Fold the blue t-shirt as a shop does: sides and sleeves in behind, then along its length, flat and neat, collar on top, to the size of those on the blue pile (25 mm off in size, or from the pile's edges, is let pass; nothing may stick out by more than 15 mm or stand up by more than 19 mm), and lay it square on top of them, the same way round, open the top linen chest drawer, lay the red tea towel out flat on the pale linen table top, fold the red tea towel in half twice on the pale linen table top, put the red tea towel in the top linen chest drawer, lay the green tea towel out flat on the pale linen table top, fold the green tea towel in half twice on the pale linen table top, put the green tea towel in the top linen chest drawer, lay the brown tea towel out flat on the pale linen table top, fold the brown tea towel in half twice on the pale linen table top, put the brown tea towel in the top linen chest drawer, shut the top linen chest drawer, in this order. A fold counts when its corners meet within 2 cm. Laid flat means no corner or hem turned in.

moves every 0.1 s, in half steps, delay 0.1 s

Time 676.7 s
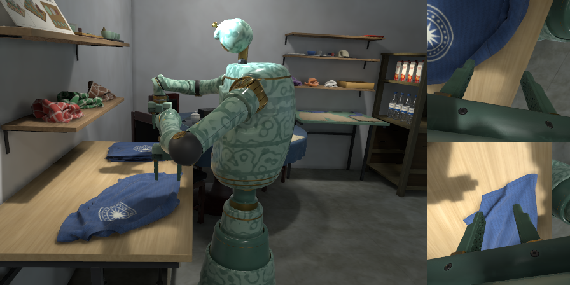C515 R437591641500600500600500504042e481544698 L464615531500600500600500504070e481564462

R501500499
hold
hold
R501500501
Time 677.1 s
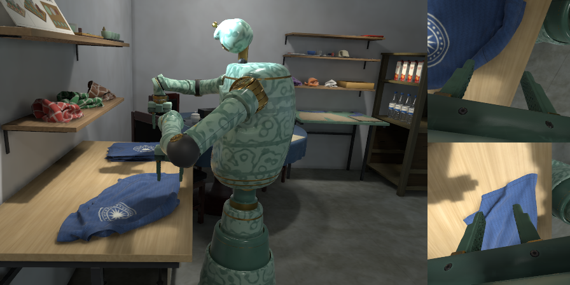C515 R437591641500600500600500504042e481544698 L464615532500600500600500504070e481564462

B502501500
B507504500
B513508500
B518511500
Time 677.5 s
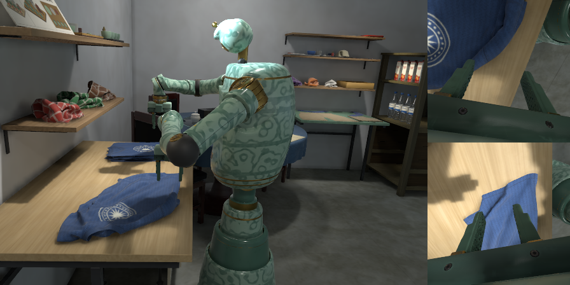C515 R436591640500600500600500504042e478544696 L463615531500600500600500504070e478564460

B519511500
B516509500
B509505500
R504498501500500500500
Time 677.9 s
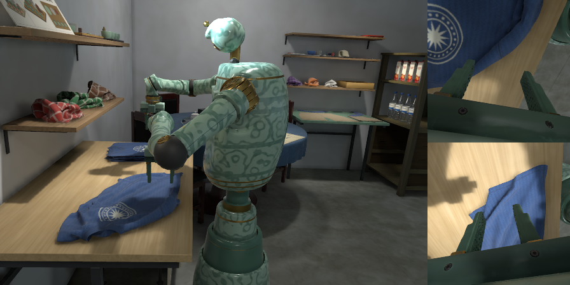C515 R428591635500600500600500504042e472544692 L455615526500600500600500504070e472564456

hold
hold
hold
hold
